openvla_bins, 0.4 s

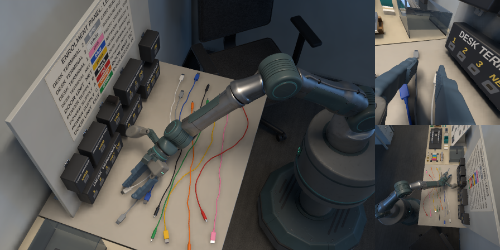R -202 204 1331, -70 70 16, -55 -66 51, 44. Base. Camera 1254, -1 -57 -82

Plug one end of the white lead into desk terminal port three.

121 121 133 133 103 151 123 128 128 128
